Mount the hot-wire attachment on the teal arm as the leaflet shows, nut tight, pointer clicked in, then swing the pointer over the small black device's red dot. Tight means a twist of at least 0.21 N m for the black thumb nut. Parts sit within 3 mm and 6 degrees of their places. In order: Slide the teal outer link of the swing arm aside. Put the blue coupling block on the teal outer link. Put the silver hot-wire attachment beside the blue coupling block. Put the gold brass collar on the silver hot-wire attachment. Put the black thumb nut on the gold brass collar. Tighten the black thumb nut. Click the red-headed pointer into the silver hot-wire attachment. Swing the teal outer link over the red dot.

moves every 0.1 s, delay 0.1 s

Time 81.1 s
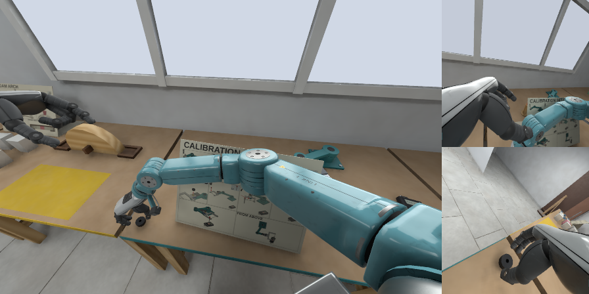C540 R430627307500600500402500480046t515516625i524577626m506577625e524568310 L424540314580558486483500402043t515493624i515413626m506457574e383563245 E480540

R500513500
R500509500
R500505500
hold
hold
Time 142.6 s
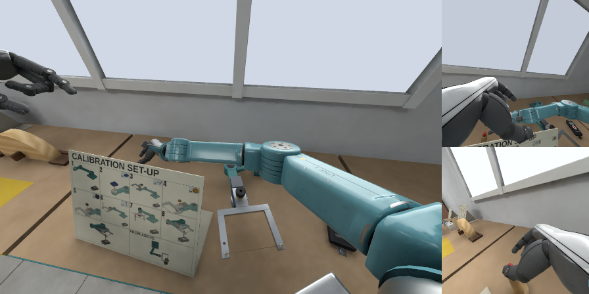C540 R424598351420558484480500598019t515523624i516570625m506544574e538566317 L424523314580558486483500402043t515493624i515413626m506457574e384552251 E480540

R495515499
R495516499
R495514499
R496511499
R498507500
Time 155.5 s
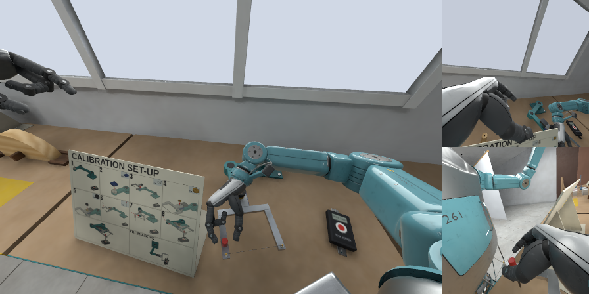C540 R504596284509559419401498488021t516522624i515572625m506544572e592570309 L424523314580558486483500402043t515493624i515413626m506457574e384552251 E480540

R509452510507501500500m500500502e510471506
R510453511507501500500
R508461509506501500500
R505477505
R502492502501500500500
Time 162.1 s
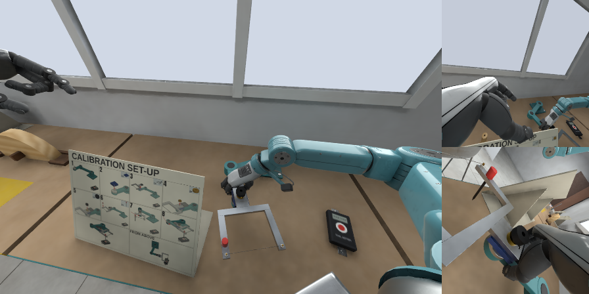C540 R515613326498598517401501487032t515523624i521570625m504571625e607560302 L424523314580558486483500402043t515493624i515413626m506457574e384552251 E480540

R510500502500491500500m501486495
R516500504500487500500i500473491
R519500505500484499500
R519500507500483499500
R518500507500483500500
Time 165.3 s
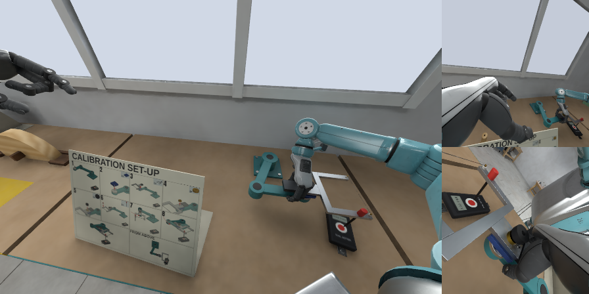C540 R563613326483598502486500401031t516524624i523571626m505571625e615554297 L424523314581558486483500402043t515493624i515413626m506457574e384552251 E480540

R502500502500499500500
hold
hold
hold
R500500500500500500500
hold
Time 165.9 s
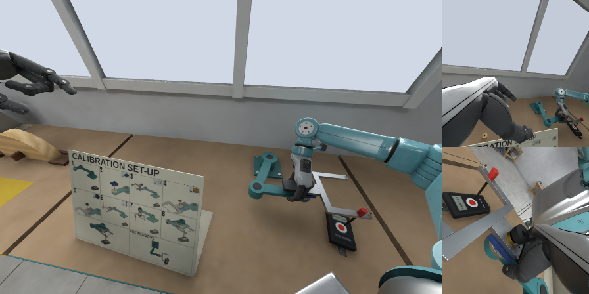C540 R563613326482598502487500401031t517524624i523571626m505571625e615554297 L424523314581558486483500402043t515493624i515413626m506457574e384552251 E480540

hold
hold
R500500500500500500500
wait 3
R501500501t501525492i498481494m500491497
R501500502501499500500t500507499i499494499m500497500
R501500502501498500500t500499500i500501500m500501500
Rt500498500i501501500m500501500
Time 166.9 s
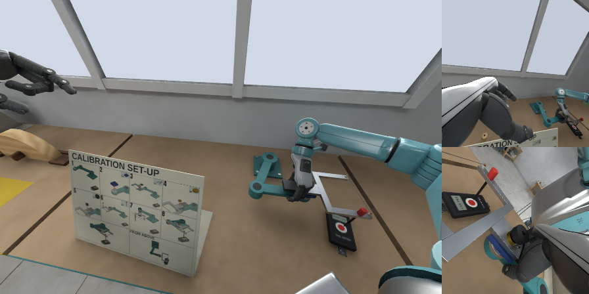C540 R563613326482598503486500401032t516524624i522571626m505571626e615554297 L424523314580558486483500402043t515493624i515413626m506457574e384552251 E480540

Rt500498500i501501500m500501500
R501500501t500498500i500501500m500501500
R501496501t500494500i500504499m500505499
R501490501t499489500i499510499m500512499
R500483500t499491500i498511499
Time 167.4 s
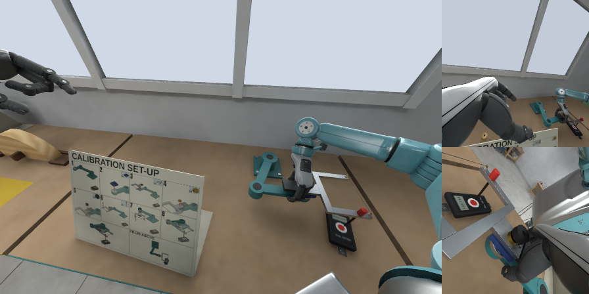C540 R564613326482598503487501401040t517520624i523575626m505575626e615553297 L424523314580558486483500402043t515493624i515413626m506457574e384552251 E480540

R499476499i498505500m499504500
R500466497i499500500
R501459492
R503463478m500499500
R504472464i500499500
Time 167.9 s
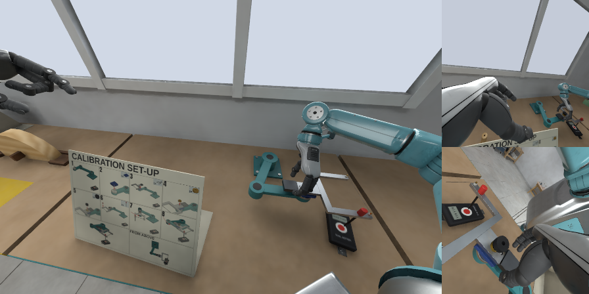C540 R564598324482598503487501401057t516511624i521583625m504583625e616549295 L424523314580558486483500402043t515493624i515413626m506457574e384552251 E480540

R505479457
R505484457499500500500
R504488464
R502492473
R501496486
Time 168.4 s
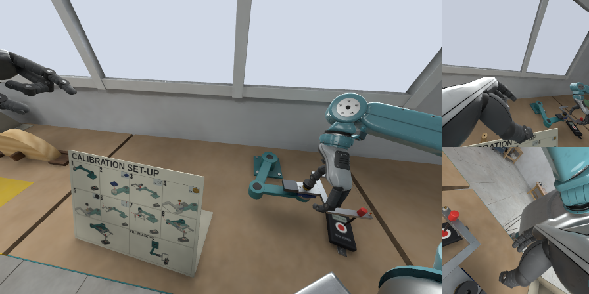C540 R566587305483598504487502401056t515511624i521582625m504583625e625540282 L424523314581558486483500402043t515493624i515413626m506457574e384552251 E480540

hold
hold
R500501500
hold
hold
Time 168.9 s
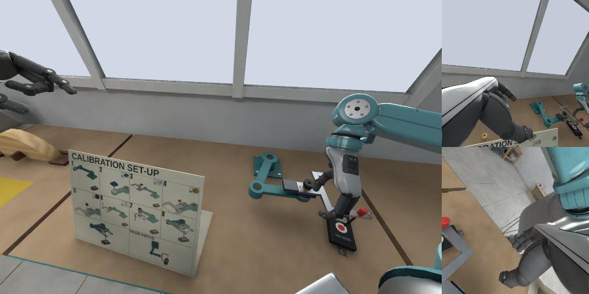C540 R566586301482598503487501401056t515511624i521582625m504583625e627539280 L424523314580558486483500402043t515493624i515413626m506457574e384552251 E480540

hold
hold
hold
hold
hold
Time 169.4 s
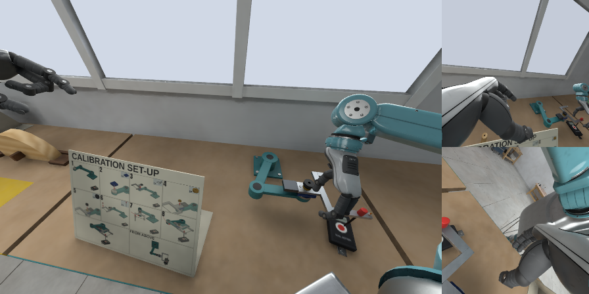C540 R566586301482598503487501401056t515511624i521582625m504583625e627539280 L424523314580558486483500402043t515493624i515413626m506457574e384552251 E480540

hold
hold
hold
hold
hold
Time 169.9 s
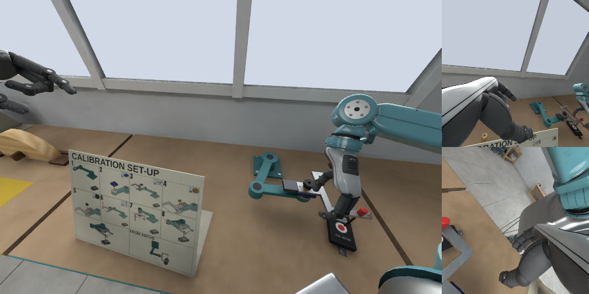C540 R566586301482598503487501401056t515511624i521582625m504583625e627539280 L424523314580558486483500402043t515493624i515413626m506457574e384552251 E480540

done
